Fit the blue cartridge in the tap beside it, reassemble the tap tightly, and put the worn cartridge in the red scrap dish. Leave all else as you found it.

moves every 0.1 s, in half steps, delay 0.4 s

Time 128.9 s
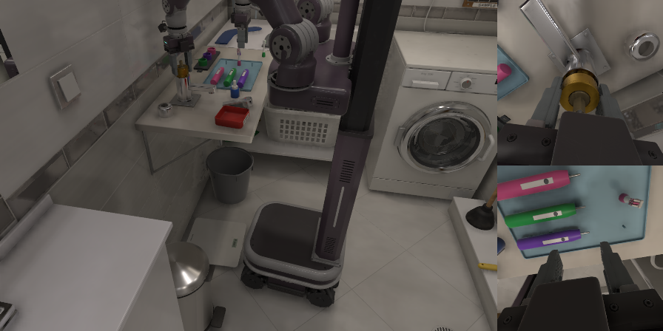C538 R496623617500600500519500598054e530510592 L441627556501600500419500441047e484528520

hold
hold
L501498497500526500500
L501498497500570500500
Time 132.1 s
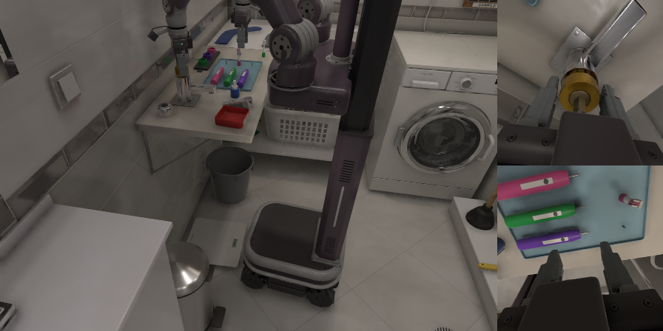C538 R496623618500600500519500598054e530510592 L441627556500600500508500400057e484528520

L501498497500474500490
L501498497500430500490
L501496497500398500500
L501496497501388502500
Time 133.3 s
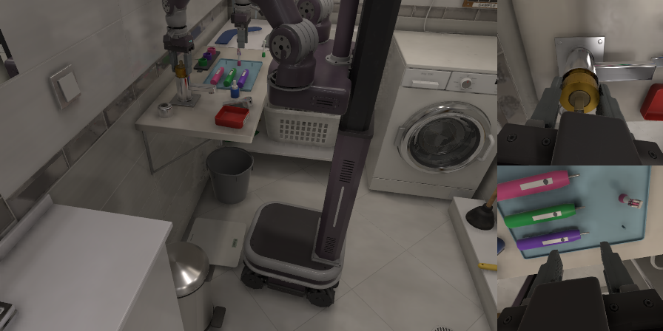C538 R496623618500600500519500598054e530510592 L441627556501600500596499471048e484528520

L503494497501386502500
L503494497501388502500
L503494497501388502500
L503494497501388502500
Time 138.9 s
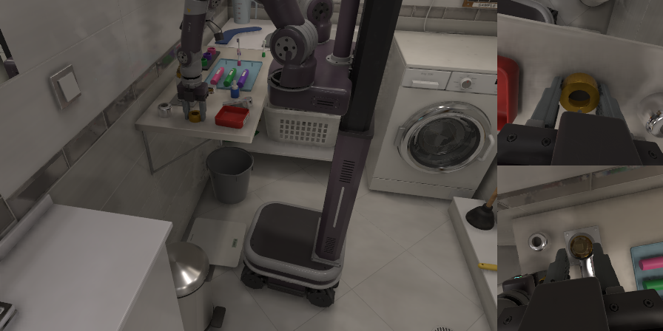C538 R442614555453588510520500598034e520517562 L456655520500600500402500519048e479533508

L503496501
R504498499
R502500499500500500466 L500498500501500502505
L500498500
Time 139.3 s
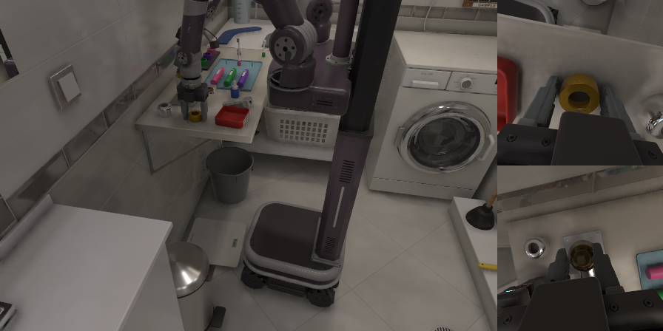C538 R439620556454588510520500598034e516520561 L456656520501600500402501519059e479533508

hold
hold
hold
hold
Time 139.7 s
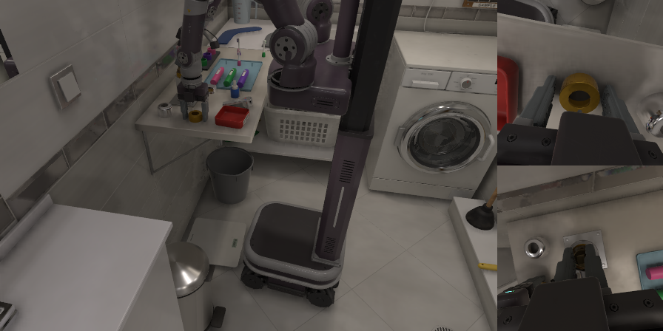C538 R439620556453588510520500598009e516521561 L456656520500600501402500519064e479533508

hold
hold
L503500501
L503500503
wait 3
R502494499
R502488499
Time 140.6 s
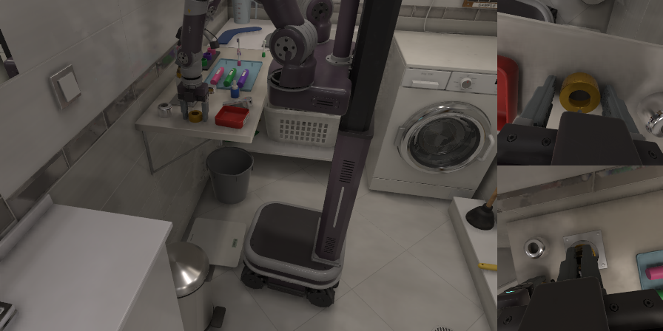C538 R439620556453588510520500598009e516521561 L456656520500600501402500519064e479533508

R502480499
R504468499
R504452501
R506446504 L504494499
R512466523 L502484499
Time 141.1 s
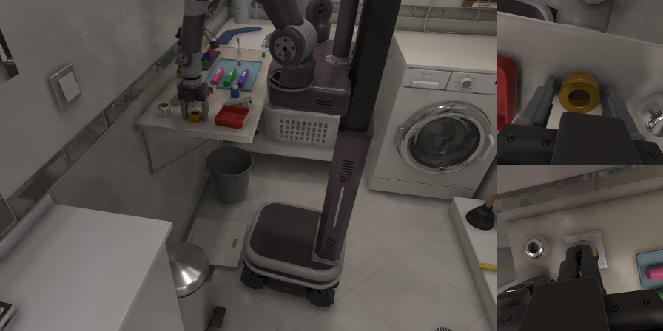C538 R439620556454588509520500598009e516520561 L456656521500600501402500519064e479533508

R513486544 L500470500
R518496572 L501446502
R525500593 L506424504497502499500
R532500601 L510422511497512499500
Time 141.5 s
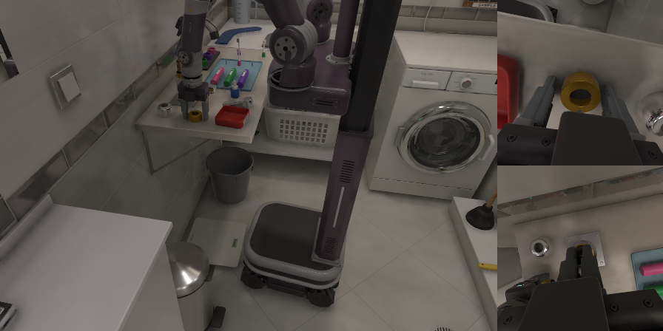C538 R440611557453588509520500598009e519516562 L456655520500600501402500519064e479533508

R533498605 L514428516500524500486
R530500604 L520434521500532500500
R528500602 L521438525499534498500
R527498599 L521440527499536498500
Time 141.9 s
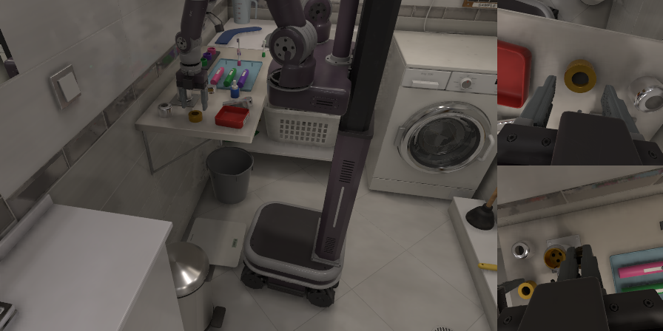C538 R443610573453588509520501598009e522512569 L456642521500600500402500521064e484525506

R525498595 L521440527500538500500
R521500571 L525442530500538500500
R517500545 L528448533499538498500
R509500520 L528456535499538498500
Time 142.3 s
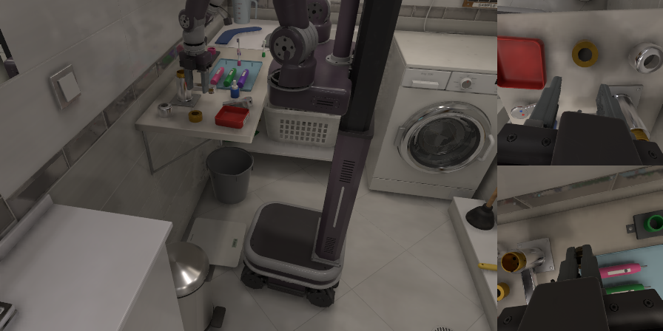C538 R450610598453588509520500598009e523508580 L460627527500600500411500546050e496514504

R502500506 L530464539500538500500
L534472544500536500500
L539480546500536500500
L540486550500538500500
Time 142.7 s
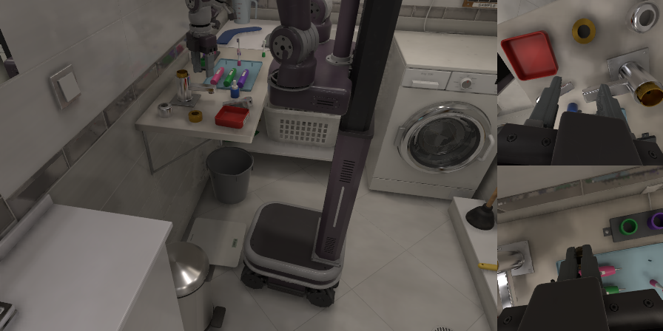C538 R453610609453588510520500598009e526510585 L466616534500600500428500569050e503508504

L540494552501538497500
L540502552501536497500
L540508552500536500500
L537516547500536500500
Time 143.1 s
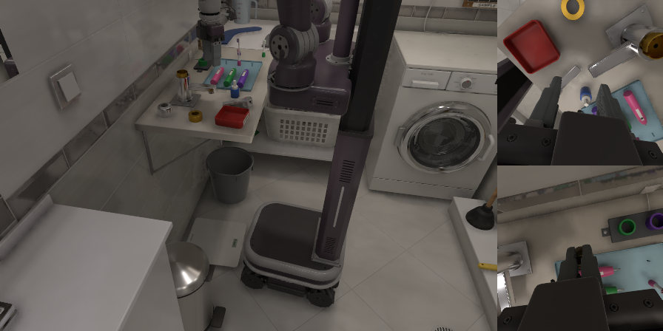C538 R453610609453588510520500598009e525510585 L472612543499600499447500585050e507507506

L535524541502538499500
L531534536501538497500
L527542531501536497500
L522550528502536499500
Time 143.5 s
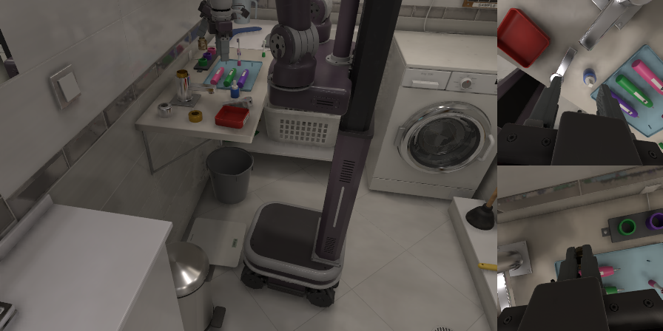C538 R453610609453588510520500598009e525510585 L481613555499600499475501597050e510509513

L518554523502536499500
L516548516502530499500
L511536509501520502500
L505518503501510502500
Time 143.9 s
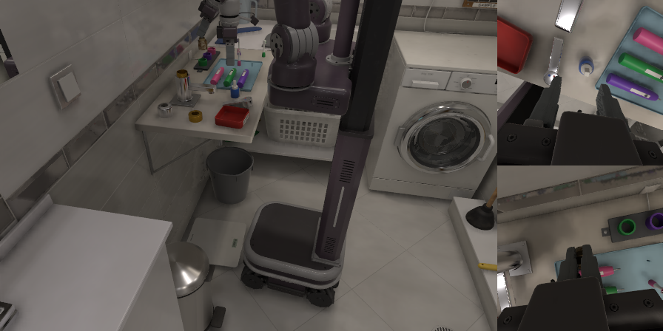C538 R453610609453588510520500598009e525510585 L486620562500600499499501600050e510512519

L502506499502504499500
L501500497
hold
hold
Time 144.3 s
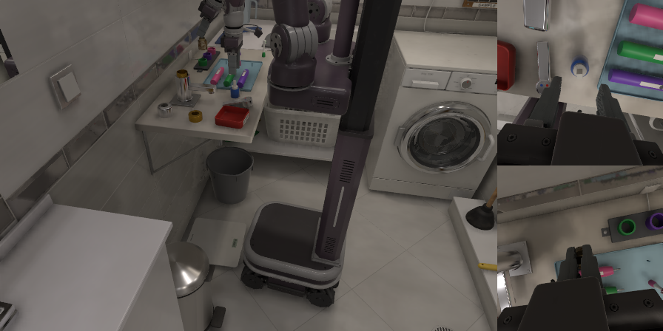C538 R453610609453588510520500598009e525510585 L489630565500600499519501598050e509518526

hold
R503496497
L501498496
hold
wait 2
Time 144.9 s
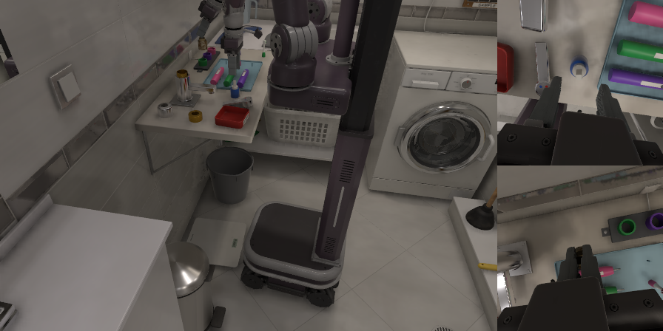C538 R453610609453588510520500598009e525510585 L489630565500600500520500598050e509519526

R501498497 L503506497500486500474
L503516497500470500500
L503538497500464500500
L504556499500468500500
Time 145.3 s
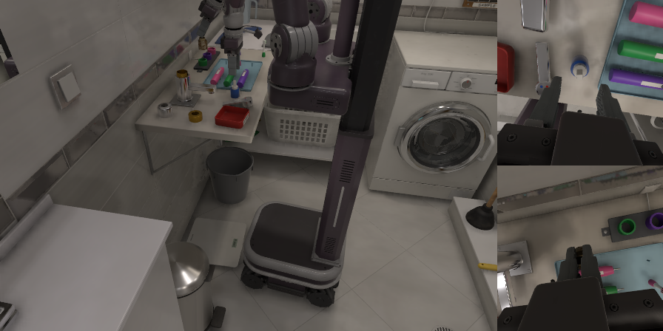C538 R453610609453588510520500598009e526510585 L489630565500600500520500598050e509519526

R501498497 L504554499500480500500
L501538497
L501518497503500501500
hold
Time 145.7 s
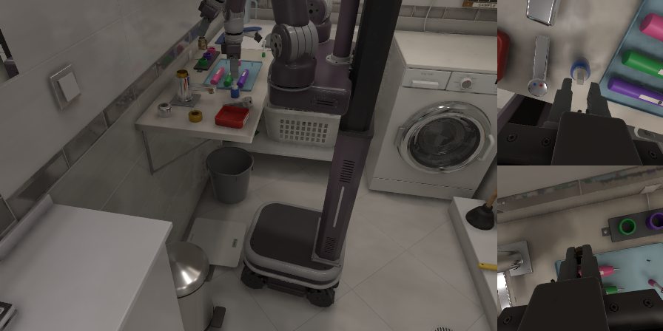C538 R453610609453588510520500598009e526510585 L489636565500600500499500600024e508521528

hold
L501498497500500500476
hold
hold
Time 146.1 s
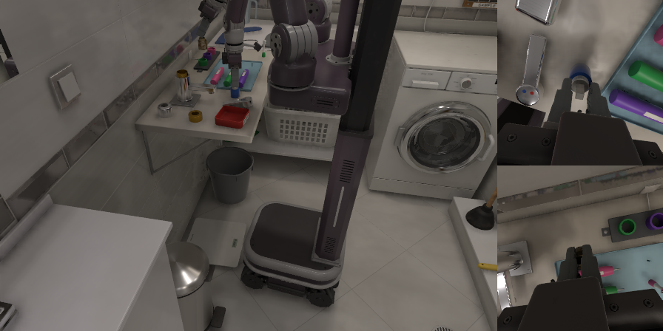C538 R453610609453588510520500598009e526510585 L489644565500600500493500600024e506527532

hold
hold
hold
L501486497
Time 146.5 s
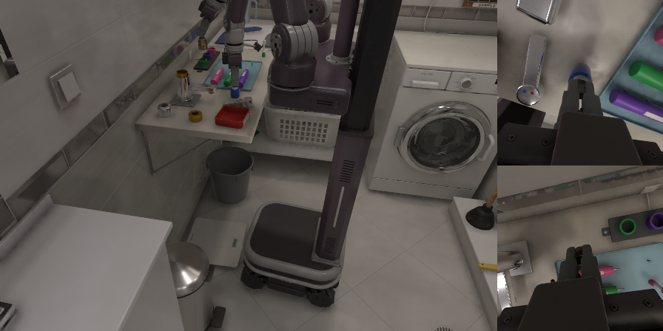C538 R453610609453588510520500598009e526510585 L489643565500600500493500600009e506527532

L501468497
L497442499
L492418496500502500500
L483404493500508500500
L470400491498510501500
L454414488498512501500
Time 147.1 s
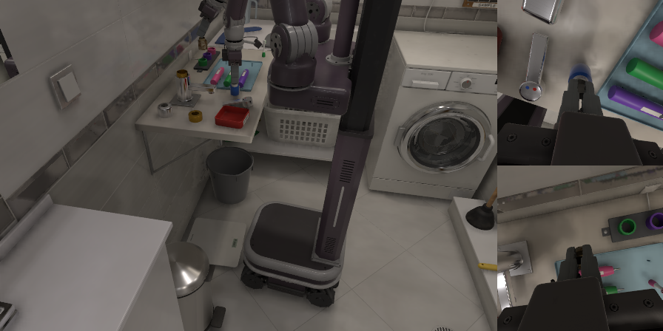C538 R453610609453588510520500598009e526510585 L489639565500600500493500600009e507525530

L436432485498512501500
L414458482498514501500
L396476478500516500500
L384488475503514501500
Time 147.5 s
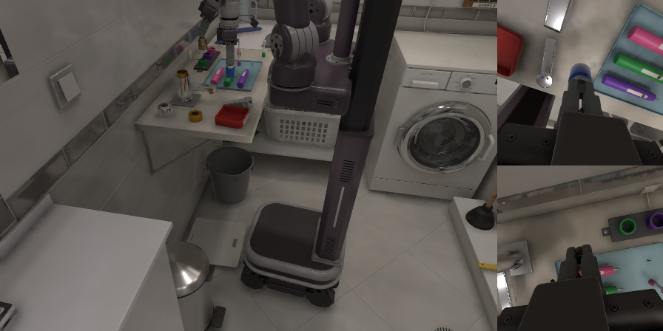C538 R453610609453588510520500598009e526510585 L483617564500600500501500600009e509513519

L384496473506514504500
L396500478501512504500
L412500483496510501500
L441502488496508501500
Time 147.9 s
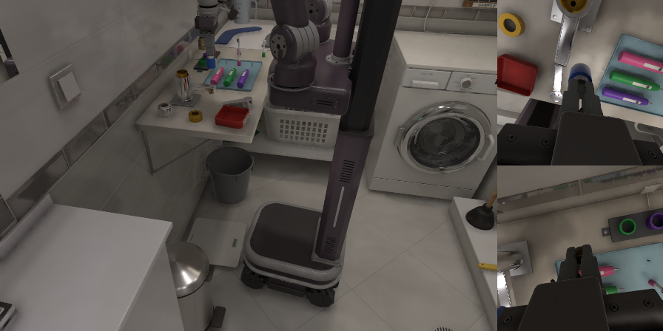C538 R453610609453588510520500598009e526510585 L462611560501600501511499599009e499514517

L468506492
L486504496
L497500499
hold
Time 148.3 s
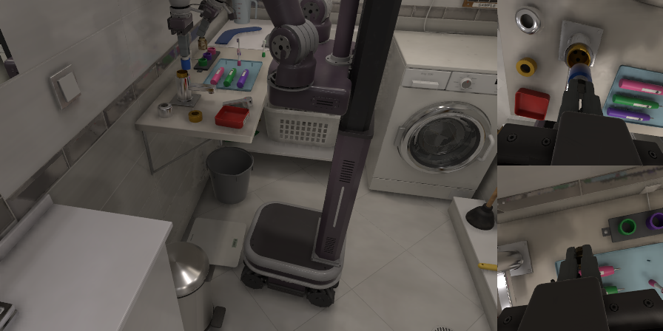C538 R453610609453588510520500598009e526510585 L443611556501600500519499598009e489520517

hold
L503500497
L504502499
L504506499
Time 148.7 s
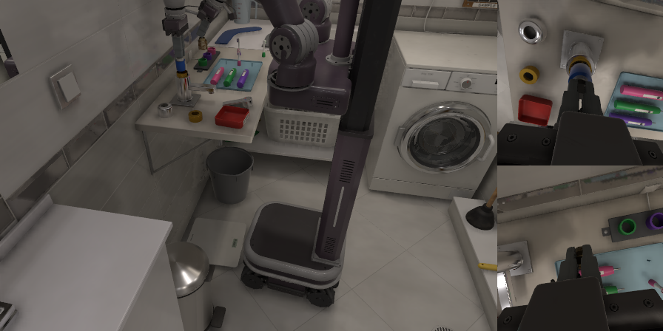C538 R453610609453588510520500598009e526510585 L441612556500600500519500598009e488521517

L501510497
L501512497
L501512497
L502506499
hold
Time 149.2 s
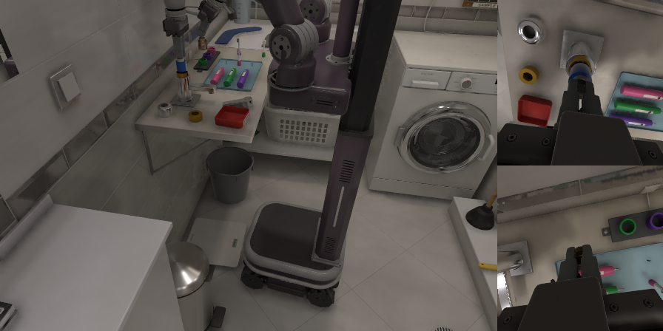C538 R453610609453588510520500598009e526510585 L442613556500600500519500598009e488522517

hold
L501498497
L501500497
L501512497
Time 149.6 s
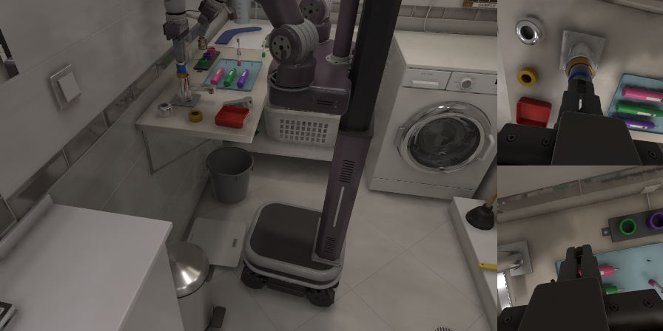C538 R453610609453588510520500598009e526510585 L441616556500600500519500598009e487523518

L501524497
L501524497
L502518499
L502518499
L501522497
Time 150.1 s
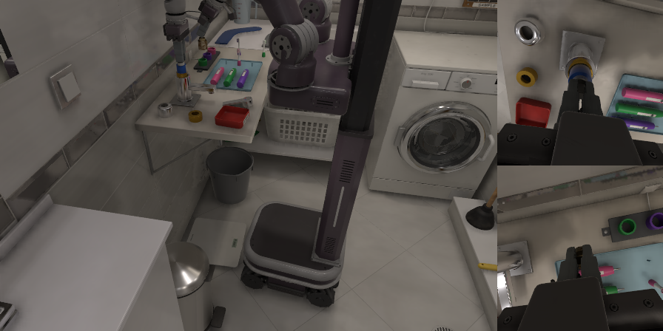C538 R453610609453588510520500598009e526510585 L441617556500600500519500598009e487523518

L501524497
L501528497
hold
hold
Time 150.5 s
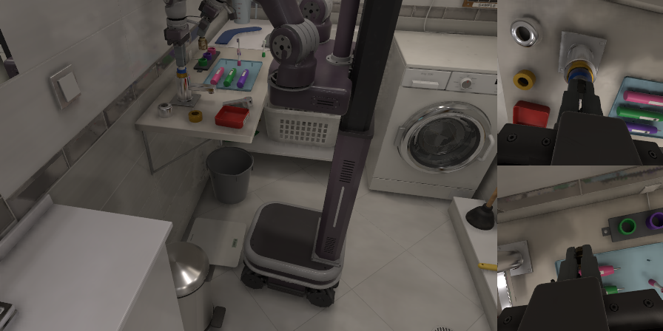C538 R453610609453588510520500598009e526510585 L442620556500600500519500598009e486525519

hold
L503514497
L503502497
L503498497
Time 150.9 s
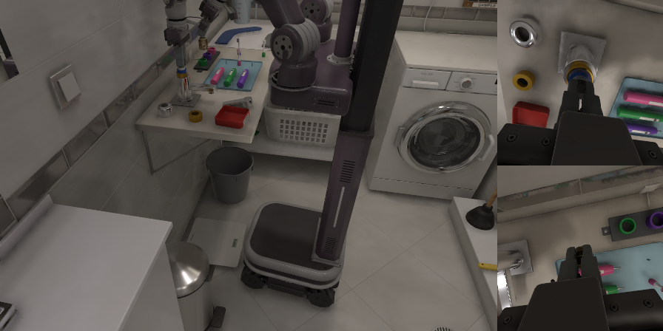C538 R453610608453588510520500598009e525510585 L441621556500600501519499598009e486525519

L503498497497500499515
hold
hold
L501498497
L501496497
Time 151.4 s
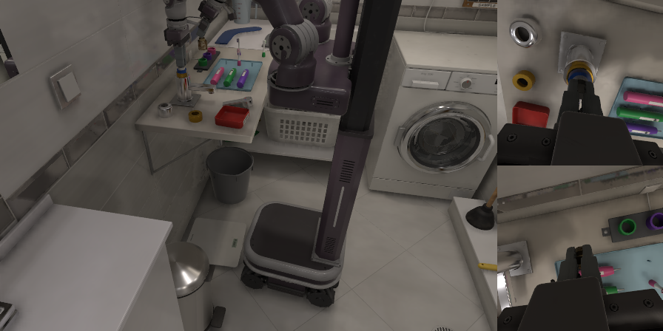C538 R452610609453588510520500598009e526510585 L441621556500600501519499598009e486525519

L501486497
L503472497
L505460490500496500500
L509456478500486500540
L519466456501464502540
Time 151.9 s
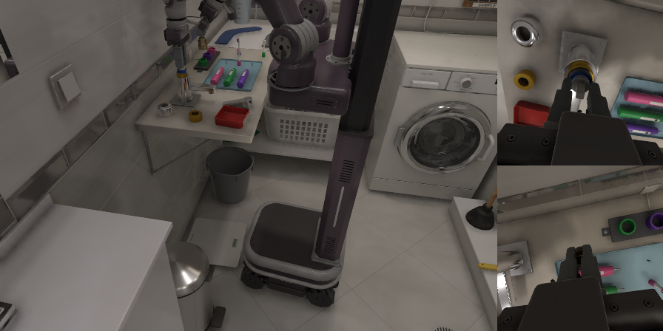C538 R453610609453588510520500598009e526510585 L441620556500600499519500598024e486524519

L527486434500444500528
L532506420502430499500
L535520415502422499500
L532536424500420500500
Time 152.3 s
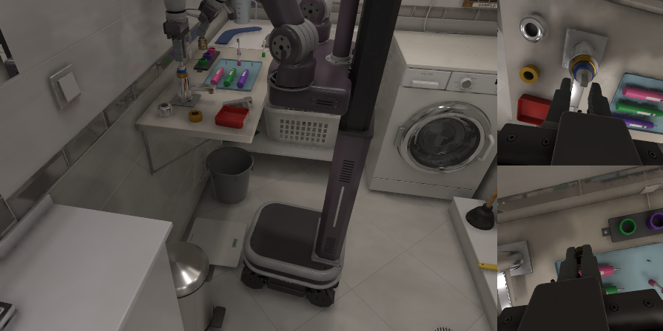C538 R453610609453588510520500598009e526510585 L443612553500600500511500599057e490518514

L525552437499420498500
L523570448499420498500
L520580453500420500500
L519582456498422501500
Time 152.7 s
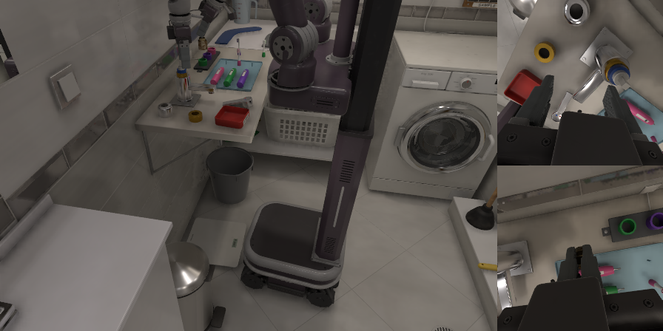C538 R453610609453588510520500598009e526510585 L449614538500600501466499594070e494513507

L516576461500430500500
L512556473501450502500
L511536482501468502500
L506516492500484500500
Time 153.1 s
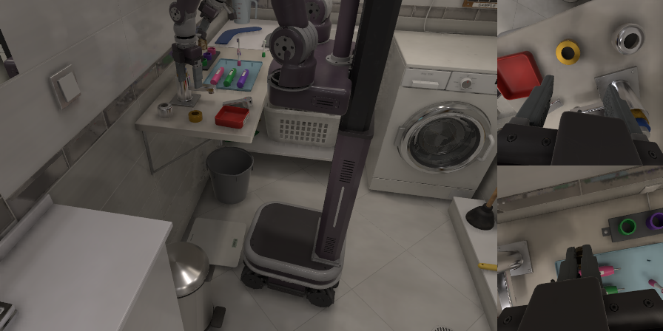C538 R453610609453588510520500598009e526510585 L453628527500600500419500558070e491516504

L503504497
hold
hold
L502510499
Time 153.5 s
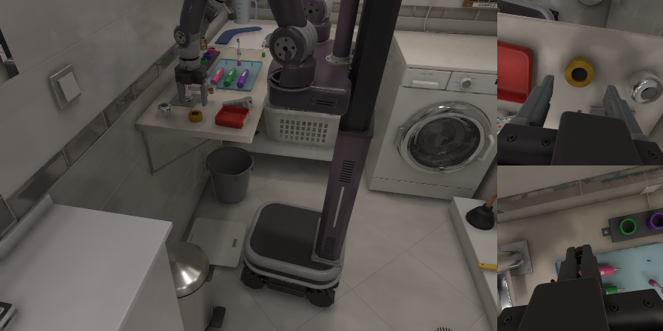C538 R453610609453588510520500598009e526510585 L456641520500600500402500522070e486522505

L500524500
L500544500
L500558500
L502550499
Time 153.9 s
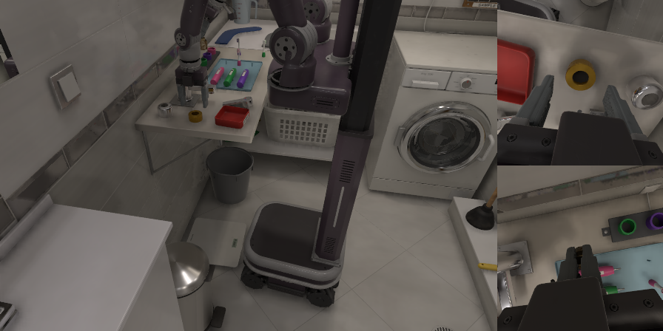C538 R453610609453588510520500598009e526510585 L456642520500600500402500520070e486523505

L502532499
L504514499
L504504499
hold
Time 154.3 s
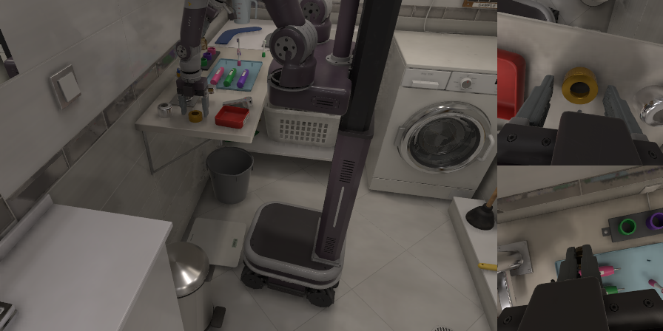C538 R453610609453588510520500598009e526510585 L456653520501600500402501520070e480532507

L500498500501500502460
L499498498501500502460
L501498497500500500460
L502498499500500500490
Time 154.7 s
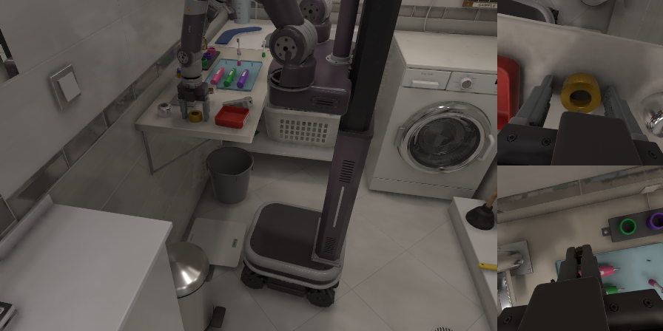C538 R453610609453588510520500598009e526510585 L456655520501600500402501520070e479533508

L502498499500500500490
L502498499500500500490
hold
hold
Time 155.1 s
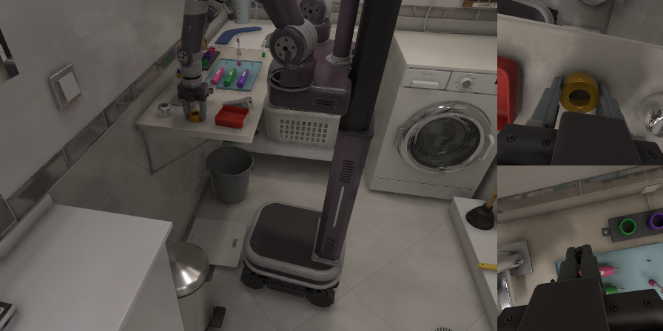C538 R453610609453588510520500598009e526510585 L456655520500600500402500520048e479533508

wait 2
L500486500
L500468500
L499442504
L497418511502500499500
L492400526506500498500
L487392538509500497500
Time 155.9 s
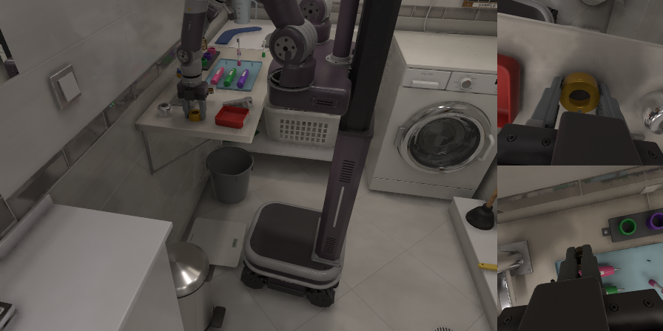C538 R453610609453588510520500598009e526510585 L456652520500600500402500520048e481531507

L482388548509500497500
L480392555511500496500
L477408565511500496500
L473432570509500497500
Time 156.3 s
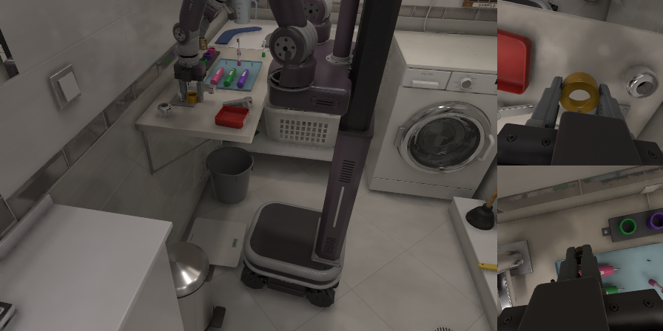C538 R453610609453588510520500598009e526510585 L454633526500600504402499520048e489518504

L468458580509500497500
L466482583510500499500
L471498571508500499500
L479508551506500500500
